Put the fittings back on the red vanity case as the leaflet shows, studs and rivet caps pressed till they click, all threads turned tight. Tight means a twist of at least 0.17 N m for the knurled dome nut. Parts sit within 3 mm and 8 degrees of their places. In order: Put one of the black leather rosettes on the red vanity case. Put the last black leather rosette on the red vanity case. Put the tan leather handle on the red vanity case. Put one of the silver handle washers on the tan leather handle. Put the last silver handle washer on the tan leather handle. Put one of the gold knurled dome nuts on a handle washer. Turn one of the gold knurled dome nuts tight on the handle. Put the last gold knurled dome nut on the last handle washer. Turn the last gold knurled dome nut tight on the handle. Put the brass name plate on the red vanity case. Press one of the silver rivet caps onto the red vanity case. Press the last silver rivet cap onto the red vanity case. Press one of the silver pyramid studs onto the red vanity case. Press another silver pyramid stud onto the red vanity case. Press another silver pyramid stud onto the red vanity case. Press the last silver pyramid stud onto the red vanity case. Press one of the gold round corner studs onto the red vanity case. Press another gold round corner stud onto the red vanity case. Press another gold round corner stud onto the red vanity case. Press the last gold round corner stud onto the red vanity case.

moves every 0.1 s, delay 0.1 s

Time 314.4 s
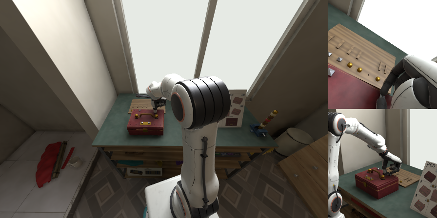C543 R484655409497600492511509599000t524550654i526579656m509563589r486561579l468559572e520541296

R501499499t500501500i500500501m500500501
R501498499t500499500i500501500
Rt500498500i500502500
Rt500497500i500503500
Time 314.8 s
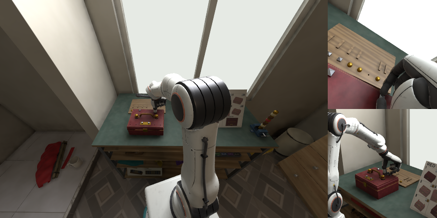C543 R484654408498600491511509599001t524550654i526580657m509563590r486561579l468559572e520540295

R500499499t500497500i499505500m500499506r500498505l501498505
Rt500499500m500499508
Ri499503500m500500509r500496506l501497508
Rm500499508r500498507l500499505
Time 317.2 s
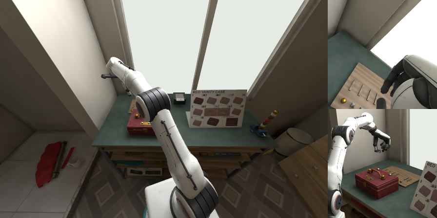C543 R435636431513599491507508599002t524550655i526584656m509561605r486557594l470555585e492564321

R501553499500499498500
R502550500501499498500
R502546499501499499500
R501538499501499499500
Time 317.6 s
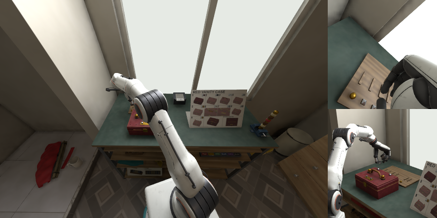C543 R436659431517598491505508600002t524550655i526584656m509561605r486557594l470555585e489569324

R501530499
R502521499
R502514499
R502506500
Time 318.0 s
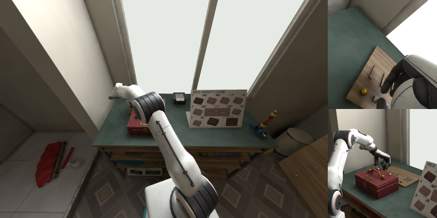C543 R436672431518598492505508600002t524550655i526584656m509561605r486557594l470555585e488572325

R501502499500500500500
hold
hold
R502500499500501500500
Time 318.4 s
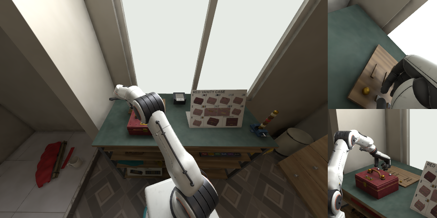C543 R436673431518598492505508600002t524550655i526584656m509561605r486557594l470555585e487572326

R502502499500502500500
R502505499
R501507500
hold
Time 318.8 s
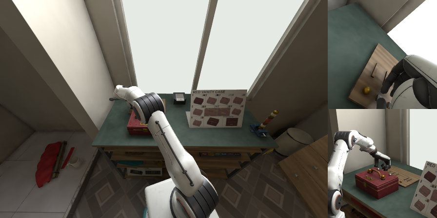C543 R436675431518598491507508599002t524550655i526584656m509561605r486557594l470555585e487574326

R501500499
Rt500503499i500498500
Rt500505499i500495500
hold
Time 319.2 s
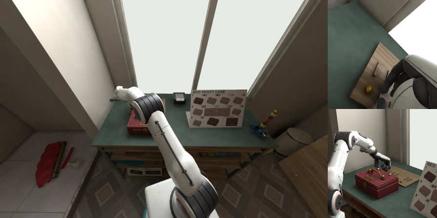C543 R436676431518598491507508599000t524551655i526584657m509561605r486557594l470555585e487573326

Rt500504500i500495500
Rt500499500i500499499
Rt501501499i501497498m500500498r500500497l501500498
Rt501502498i501496497m500500495r500500496l501500496
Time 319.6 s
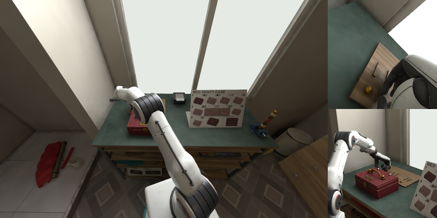C543 R436675431518598491506508600000t524553655i526581657m509561605r486557594l470555585e487573326

Rr500500496
Rt500503499m500500495r500500496l501501496
Rm500500496r500500496l501501496
Rm500500496r500500496
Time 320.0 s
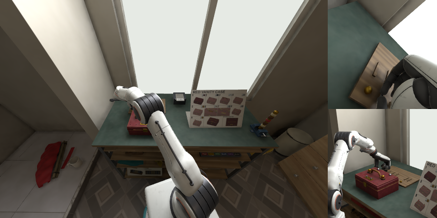C543 R436676431518598491506508599000t525553654i526580656m509562599r486557589l470556580e487573326

Rm500500496r500501496l500501497
hold
R502498500m500501498r499502498l500501498
R502490500
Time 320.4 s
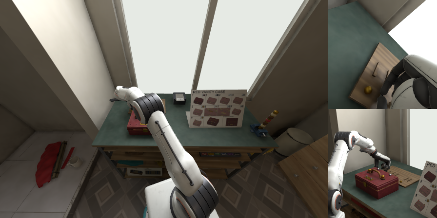C543 R436676431518598491506508599000t525553654i526580656m509562594r486558584l470557576e487573326

R501480499500499500500
R501471498500494500500t500502499i500498499m500501499r500501499
R502467497500487500500i500498500m500501498r500502498l500501498
R504471496499487500500t500502501i500498502m500499512r500498510l501498509
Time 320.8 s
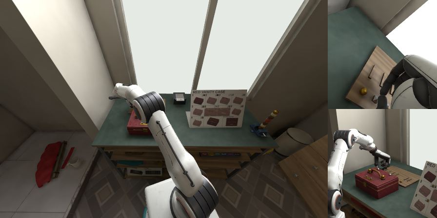C543 R436667430519598493500508600000t525556653i526577655m509563593r486559583l469558575e490568323

Rt500502502i500498502r500498511
Rt500503501i500497501
R501500499500500500500t499500500i500499500
R501498499t500502498i500497498m499501498r500500498l500500498
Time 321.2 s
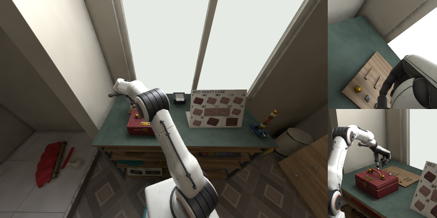C543 R437662430520598493491508599000t525558655i526576657m509561605r486557594l470556584e492565322

Rt500502499m500500496r500500496l500500496
Rt501503499i501496499m500500495r500500496
R501496499t500502499i500498499r500500497
R501488499t500498500i500502500m499500500r499500500l501500500
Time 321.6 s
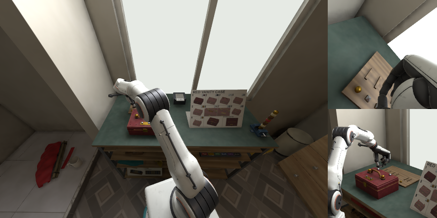C543 R437661430520598494491508599000t524557654i527575657m509562600r486557590l470556581e492565322

R501476500t500494500i499507500m499500503r500500503l500500503
R502463500501502500500t500492500i499509500m500500503
R502453499501504500500m500500503r500500503
R501448498501504500500m500500503r500500502l500500502
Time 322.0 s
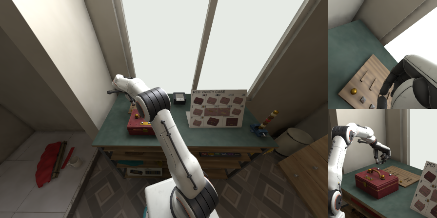C543 R437649430519598494493507600000t524551654i526582657m509562603r486557592l470556583e493562319

R501447499501504500500
R501445500501504500500
R502447499501504500500l501500500
R502446499501505500500
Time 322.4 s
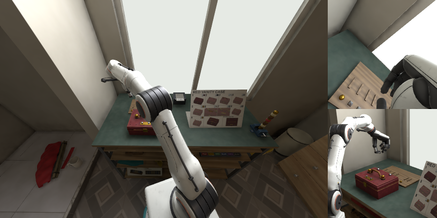C543 R436626430518598495499505600002t524549654i526584657m509562605r486557594l469556585e494561317

R501457499501505500500
R499488502501504500500
R498522503501504500500
R500544502501504500500
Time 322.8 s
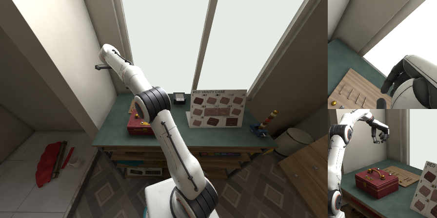C543 R436615431517599497506502600003t524549654i526584657m509562605r486557594l470556585e492563319

R501550499501504500500
R501551498502504500500
R501553499502505500500
R502552499502505501500
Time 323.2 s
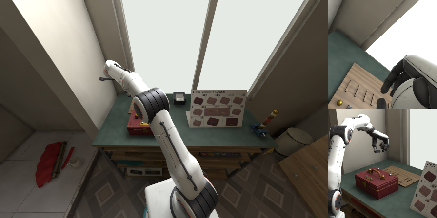C543 R436637431517598497512501599002t524549654i526584657m509562605r486557594l470556585e490564319

R502553499502504501500
R501549499502504501500
R501544499502504500500
R502537499502503500500
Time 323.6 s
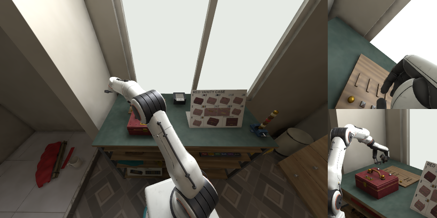C543 R436660431516599498519499598002t524549654i526584657m509562605r486557594l470556585e487569322

R502530499
R501520499
R501513499
hold
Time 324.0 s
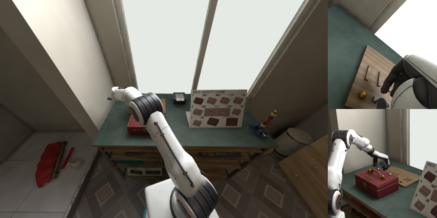C543 R436672431516599499521498598003t524549654i526584657m509562605r486557594l470556585e485572323

hold
hold
hold
R501501500500501500500
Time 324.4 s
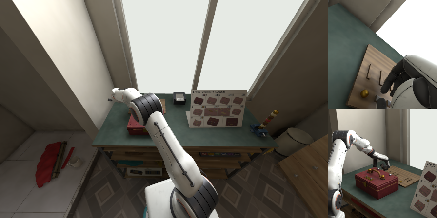C543 R436673431516599499521497598002t524549654i526584657m509562605r486557594l470556585e485572324

R501502500
R501504499
R501505499
R501506499
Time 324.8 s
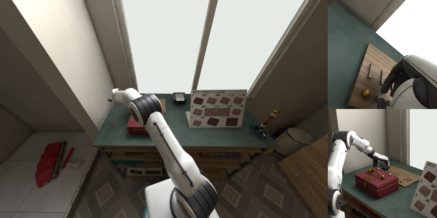C543 R436675431516599499522498597002t524549654i526584657m509562605r486557594l470556585e485573324

R501504500
hold
R501499499
Rt500503500i500497500
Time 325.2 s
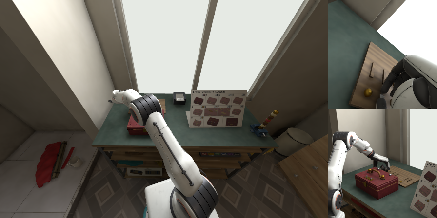C543 R436676431516599499522498598002t524549654i526584657m509562605r486557594l470556585e485574324

Rt500505500i500495500
hold
Rt500503501i500495500
Rt500500499i500498499
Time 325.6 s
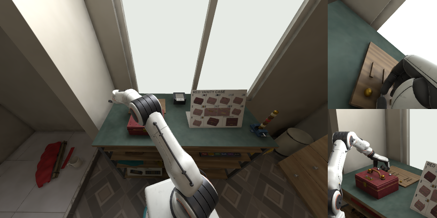C543 R436676431516599499522497598000t524552655i525582658m509561605r486557594l470556585e485573324

Rt501502498i501496497m500500497r500500497l500500497
Rt501503497i501495496m500499495r500500496l501500496
Rt501505498r500500496
Ri501495498m500500495r500500496l501501496
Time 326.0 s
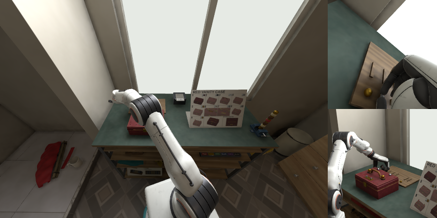C543 R436676431516599499522498598000t525551654i526581657m509561601r486557590l470556581e485574324

Rm500500495r500500496
Rr500501496l500501497
Rm500500496r500501496l500501497
Rm500500496r500501496l500501497
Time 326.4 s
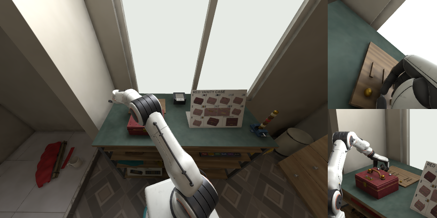C543 R436676431516599499522498598000t525552654i526581657m509561596r486558585l470557577e485573324

R502498500
R502490500m500501496r499501497l500501497
R502478499
R502464497m500502498r499502498l500501498
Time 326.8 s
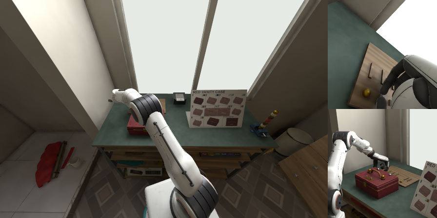C543 R436672431516599499522497598000t525551655i526581657m509562590r486558581l469559574e486572323

R505456493500499500500
R514455484500498500500m500502499r500502498
R523461473499498500500
R529472465
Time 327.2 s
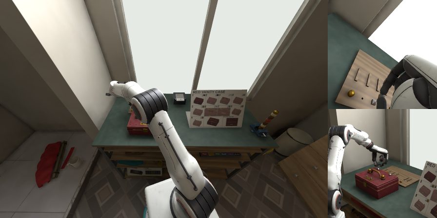C543 R441654424516599500520497598000t525551655i526581657m509564589r486560580l469559573e493559315

R532480460499499500500
R533485459499498500500
R534484458
R534485458498499500500
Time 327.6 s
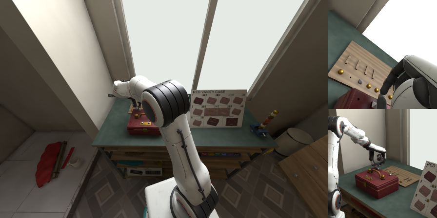C543 R455646407515599501517497598000t525551655i526581657m509564589r486560580l469559573e506545299

R535485458498499500500
R534485459498499499500
R534485458498499499500
R534485458499498499500
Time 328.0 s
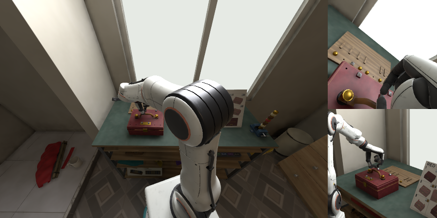C543 R470640389515599501515497599000t525551655i526581657m509564589r486560580l469559573e521537281

R534488458
R530502463498499499500
R524517471
R514528483498499499500
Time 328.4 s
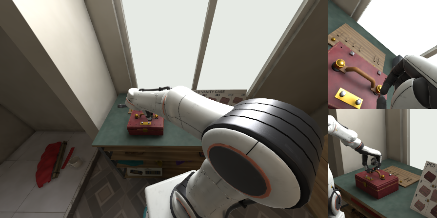C543 R483640374515599501513497599000t525551655i526581657m509564589r486560580l469559573e533536266

R505530494
R501524499
R501517500499500500500
R501508500
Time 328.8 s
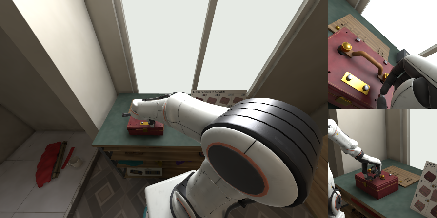C543 R484651372515599500512498599000t525551655i526581657m509564589r486560580l469559573e531536269

hold
R500499499
hold
hold
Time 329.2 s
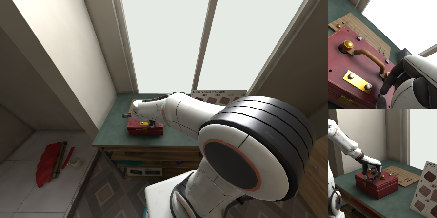C543 R484652372515599500512499599000t525551655i526581657m509564589r486560580l469559573e530536269

R501500500499500501500
R501500501498499503500
R501502501
R501504500
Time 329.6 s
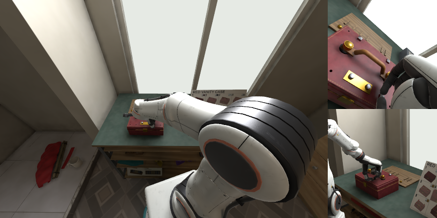C543 R484652373513599498511501599000t525551655i526581657m509564589r486560580l469559573e530536269

R501505499
R501504499
R501504499
R500504500
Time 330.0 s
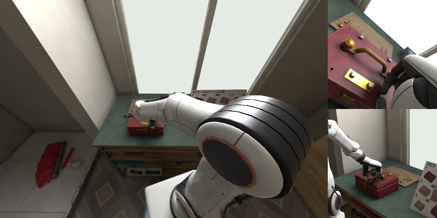C543 R484654372513599498511501599000t525551654i526581657m509564589r486560580l469559573e530536270

R501500500
R501499500
hold
hold
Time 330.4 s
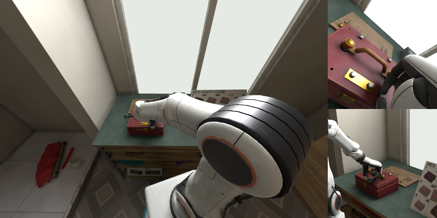C543 R484654372513599498511501599000t524551654i526581657m509564589r486560580l469559573e530536270

hold
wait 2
R500502500t501508496i501493496m500499501r500500501
R500504500t501512494i502489494
R501506499r499501500
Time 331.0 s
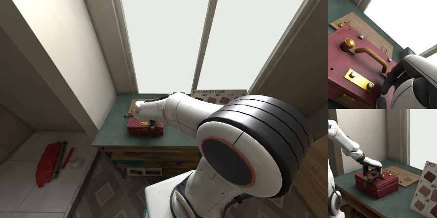C543 R484654373513599498511501599000t524551654i526581657m509564590r486560580l469559573e529536270

R501507499
R501508499t502512495m500501499
R501508499
hold
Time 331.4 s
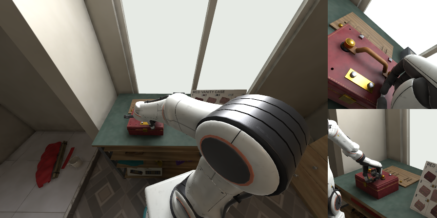C543 R484655373512599499511500599000t524551653i526581656m509564589r485561580l469559573e529536270

hold
R501503499t501506498i501494497
R501500499t500499500i500499500
R501499499i500501500
Rt500498500i500502500
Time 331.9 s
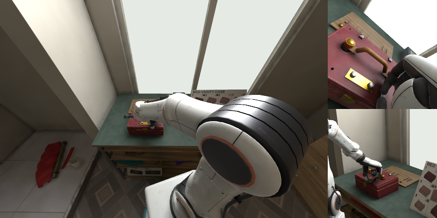C543 R484655372513599498511501599001t524551653i526581657m509564589r485561580l469559573e530536270

Rt500497500i500503500
Rt500497500i500503500
Ri499504500m500499505r500499502l501498503
Rt500499501m500498510r501495505l501497504
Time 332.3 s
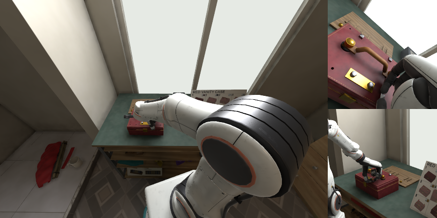C543 R484655372513599498511501599005t524548653i526585657m509564590r485561581l469559573e530536270

Rm500497511r500497508l501497508
R501498500t501499501m500499509r500499506l500500505
R501490500m500500503r500500504l500500503
R500481501t500502500i500497500m500501505r500500506l501499505
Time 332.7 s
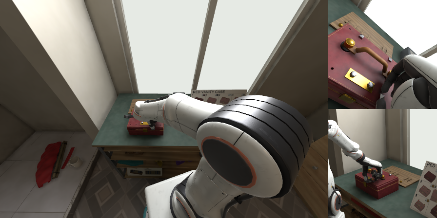C543 R484653372513599498511501599006t524547655i525587657m509561602r486557589l469556580e530536269

R497471506t500503499i500498499m500500503r500500505l501499504
R493467513499499501500t500502500i500498500l501500503
R484477527498499501500t500502499i500497499
R477493538498498501500t501505498i501494498m500500496r500500496l500501497
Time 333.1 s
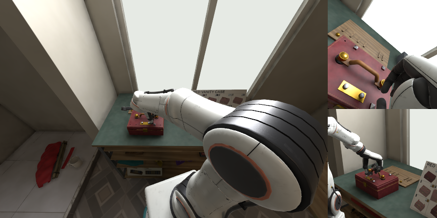C543 R480641379511599497510502599002t524549654i525585657m509561605r486557593l470556584e529536270

R474504544498498501500t501500500i500499500m499500501r500499500l501500500
R474506545499499502500t500498501r500500501l500500501
R474507544500499502500
R474507543500498502500m500501501l500500501
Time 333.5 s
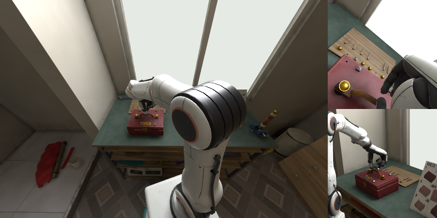C543 R468643397510599494508506600002t525549654i525584656m509561605r486557593l470556584e517539288

R474506543500498502500
R474506545501498502500
R474507544501499502500
R475509543501499503500
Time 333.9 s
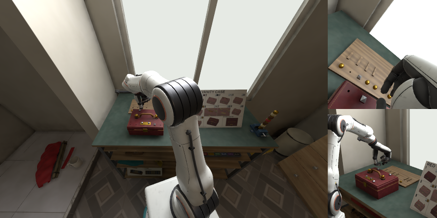C543 R455646416509599492505508600003t525549654i525584657m509562605r486557594l470556585e507547306

R477516540500498503500
R480525534
R487535523501499502500
R494541511501498503500
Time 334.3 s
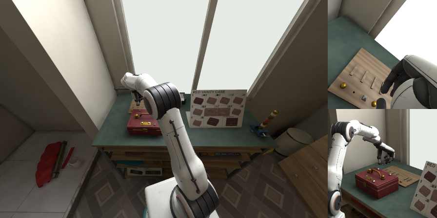C543 R446657430507599490503510599003t525549654i525584657m509562605r486557594l470556585e499560320

R500538504
R501531500501500502500
R501523499i501500500
R501515499m499500500
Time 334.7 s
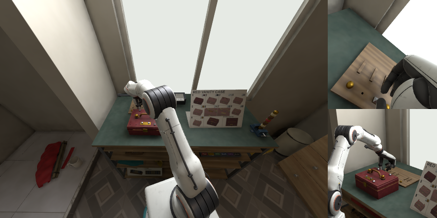C543 R445671431505599490501510599003t525549654i526584657m509562605r486557594l470556585e497564323

R502507499
Ri499500500m501500500
Rm501500500
hold
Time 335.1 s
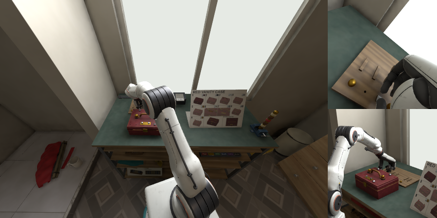C543 R445673431505599490501510600003t525548654i525585657m509562605r486557594l470556585e497564324

hold
R501500500500501500500
R502502500500502500500
R502504499500502500500
R501505499
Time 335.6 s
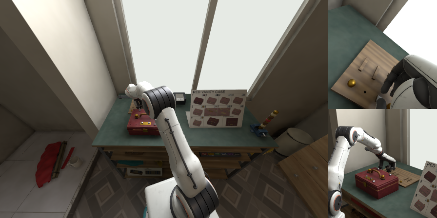C543 R446674431505599490503510599003t525549654i525585657m509562605r486557594l470556585e497564324

R500505499
R501504499
hold
hold
